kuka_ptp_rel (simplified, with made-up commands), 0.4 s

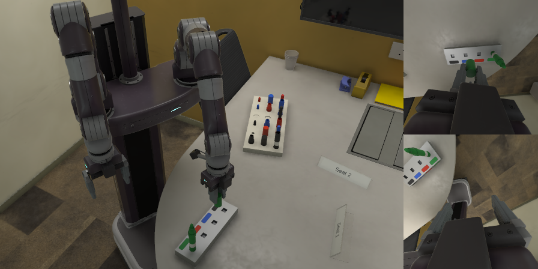R joints 15 4 27 118 0 30 -15, 342 -264 318, 0 0 -100, 0 -100 0, 94. L joints -21 39 27 76 -1 38 29, 483 24 223, 0 1 -100, 12 -99 -1, 24. Torso joints 809. Base. Camera 1148 -443 1184, -64 40 -65, 54 84 -1

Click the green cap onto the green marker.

R: PTP_REL {A1 -0.05, A2 -0.02, A3 0.00, A4 0.02, A5 -0.02, A6 0.00, A7 0.07}
L: PTP_REL {A1 -8.16, A2 8.73, A3 -5.73, A4 -10.75, A5 0.13, A6 7.87, A7 2.06}
L: GRIP(0.0)
